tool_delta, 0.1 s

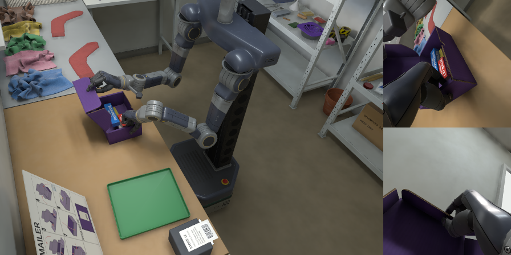R -346 867 1010, -80 27 -54, -23 -96 -15, 0, tips 16 43 121, 17 55 123, 7 45 63, -10 43 56, -22 41 51. L -176 1036 958, -29 94 -15, 54 3 -84, 0, tips 12 -35 124, 17 -53 125, 7 -45 63, -10 -43 56, -22 -42 51. Base. Camera 1087, 7 72 69, 100 -10 0

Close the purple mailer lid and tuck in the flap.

R501496502501500500501t502515493i505476487m500500500r500500500l500500500 L500500501500500500500t507469485i506527484m500500500r500500500l501501500 B500500500
